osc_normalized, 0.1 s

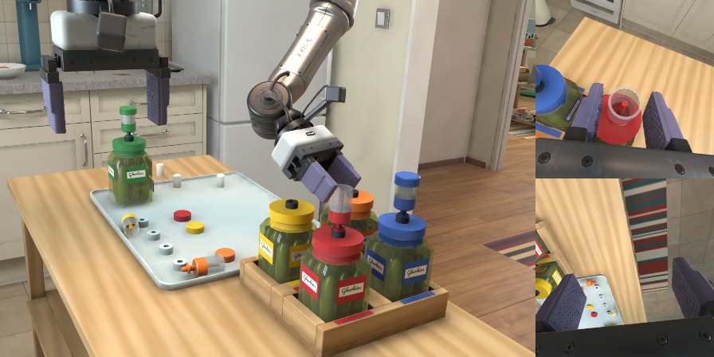R 518 10 1190, 0 0 -100, 0 -100 0, 94. L 455 364 1044, 83 22 -50, 26 -97 0, 45. Base. Camera 1127 -144 1330, -82 47 -32, 49 87 4

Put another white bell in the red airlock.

[0.000, 0.000, 0.000, 0.000, 0.000, 0.000, -1.00, -0.029, 0.007, 0.058, -0.003, 0.011, 0.001, 0.19, 0.000, 0.000, 0.000]
